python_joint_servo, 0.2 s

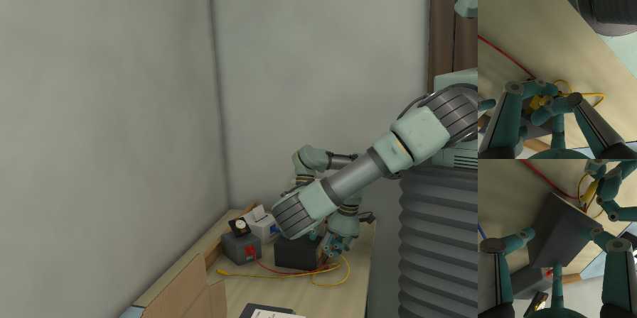R joints 51 -9 -53 63 90 -109 -23, 481 164 83, -15 38 -91, -34 85 41, 80, tips 0 -48 147, 42 24 147, -42 24 146. L joints 50 37 -87 127 77 -114 131, 364 141 37, 21 2 -98, -97 -10 -21, 16, tips 0 -28 100, 8 -3 131, -11 -3 131. Torso joints 431. Base. Camera -282 1076 625, 73 -65 -24, -68 -73 -8
right.servo_j([0.897, -0.162, -0.922, 1.096, 1.577, -1.898, -0.396])
right.gripper.move(0.080)
right.move_thumb(0.000, -0.048, 0.147)
right.move_index(0.042, 0.024, 0.147)
right.move_middle(-0.042, 0.024, 0.146)
left.servo_j([0.875, 0.646, -1.511, 2.217, 1.350, -1.983, 2.285])
left.gripper.move(0.016)
left.move_thumb(0.000, -0.028, 0.100)
left.move_index(0.008, -0.003, 0.131)
left.move_middle(-0.011, -0.003, 0.131)
torso.move(0.431)
base.move(0.000, 0.000, 0.000)

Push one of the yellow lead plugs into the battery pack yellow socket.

right.servo_j([0.894, -0.161, -0.923, 1.098, 1.575, -1.896, -0.397])
right.move_thumb(0.000, -0.049, 0.147)
left.servo_j([0.874, 0.651, -1.506, 2.206, 1.343, -1.969, 2.266])
left.gripper.move(0.001)
left.move_index(0.002, -0.003, 0.127)
left.move_middle(-0.005, -0.003, 0.128)
